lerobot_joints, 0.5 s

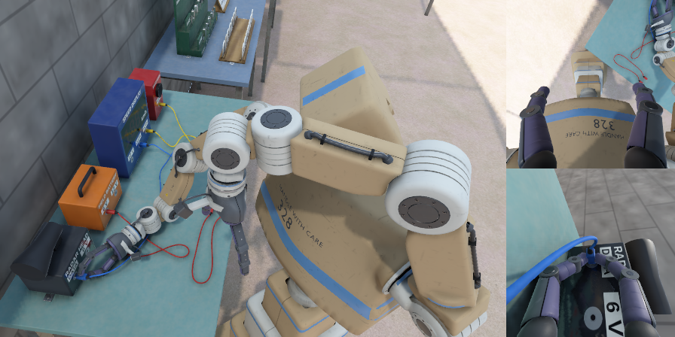R joints 35 39 -98 50 56 9 93, 545 -341 51, 94 34 -7, 12 -13 98, 6, tips 0 -11 145, 0 12 146. L joints 165 -15 -125 79 -20 78 -54, 282 -29 452, 0 0 -100, 0 -100 0, 126, tips 0 75 146, 0 -74 147. Torso joints 559. Base. Camera 486 309 1037, -42 -57 -71, -85 53 8
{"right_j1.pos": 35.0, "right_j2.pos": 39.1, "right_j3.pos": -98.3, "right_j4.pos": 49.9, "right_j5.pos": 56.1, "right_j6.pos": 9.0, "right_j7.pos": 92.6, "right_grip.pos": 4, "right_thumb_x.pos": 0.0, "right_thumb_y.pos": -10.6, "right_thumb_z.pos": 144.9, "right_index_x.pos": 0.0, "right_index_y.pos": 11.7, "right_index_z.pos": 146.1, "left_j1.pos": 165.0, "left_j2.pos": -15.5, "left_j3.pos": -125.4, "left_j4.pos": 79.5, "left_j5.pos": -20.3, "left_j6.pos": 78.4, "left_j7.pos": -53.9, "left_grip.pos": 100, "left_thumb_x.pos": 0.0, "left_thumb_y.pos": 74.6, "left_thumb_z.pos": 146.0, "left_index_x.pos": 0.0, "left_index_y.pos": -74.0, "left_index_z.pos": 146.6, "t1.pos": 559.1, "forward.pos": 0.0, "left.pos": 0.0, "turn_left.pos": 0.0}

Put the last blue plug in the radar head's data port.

{"right_j1.pos": 35.2, "right_j2.pos": 36.3, "right_j3.pos": -95.4, "right_j4.pos": 41.5, "right_j5.pos": 54.1, "right_j6.pos": 13.2, "right_j7.pos": 96.0, "right_grip.pos": 0, "right_thumb_x.pos": 0.0, "right_thumb_y.pos": 23.2, "right_thumb_z.pos": 122.2, "right_index_x.pos": 0.0, "right_index_y.pos": -38.1, "right_index_z.pos": 103.6, "left_j1.pos": 164.5, "left_j2.pos": -16.0, "left_j3.pos": -125.9, "left_j4.pos": 78.6, "left_j5.pos": -20.2, "left_j6.pos": 78.7, "left_j7.pos": -54.1, "left_grip.pos": 100, "left_thumb_x.pos": 0.0, "left_thumb_y.pos": 74.6, "left_thumb_z.pos": 146.0, "left_index_x.pos": 0.0, "left_index_y.pos": -74.0, "left_index_z.pos": 146.6, "t1.pos": 559.1, "forward.pos": -0.1, "left.pos": 0.0, "turn_left.pos": 0.0}
